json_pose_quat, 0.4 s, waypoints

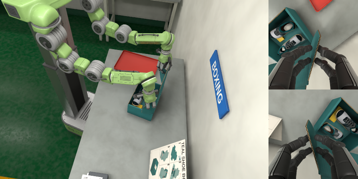R 652 -156 1048, 15 9 -99, -57 82 -1, 7, tips 18 -13 148, 18 10 147, -18 13 148, -18 -10 146. L 649 158 1048, 15 -9 -98, 56 83 1, 7, tips 18 13 148, 18 -10 147, -18 -12 147, -18 10 147. Base. Camera 729 -773 2014, -17 57 -80, 92 38 7
{"right": {"position": [0.652, -0.156, 1.048], "rotation": [0.084, -0.301, 0.950, 0.019], "gripper": 0.007, "thumb": [0.018, -0.013, 0.148], "index": [0.018, 0.010, 0.147], "middle": [-0.018, 0.013, 0.148], "ring": [-0.018, -0.010, 0.146]}, "left": {"position": [0.649, 0.158, 1.048], "rotation": [0.085, 0.292, 0.952, -0.019], "gripper": 0.007, "thumb": [0.018, 0.013, 0.148], "index": [0.018, -0.010, 0.147], "middle": [-0.018, -0.012, 0.147], "ring": [-0.018, 0.010, 0.147]}, "base": [0.000, 0.000, 0.000]}

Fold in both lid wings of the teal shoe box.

{"right": {"position": [0.641, -0.139, 1.047], "rotation": [0.087, -0.074, 0.993, 0.007], "gripper": 0.000, "thumb": [0.018, -0.005, 0.144], "index": [0.018, 0.010, 0.146], "middle": [-0.018, 0.005, 0.145], "ring": [-0.018, -0.010, 0.147]}, "left": {"position": [0.639, 0.141, 1.047], "rotation": [0.088, 0.066, 0.994, -0.004], "gripper": 0.000, "thumb": [0.018, 0.005, 0.144], "index": [0.018, -0.010, 0.146], "middle": [-0.018, -0.006, 0.146]}}
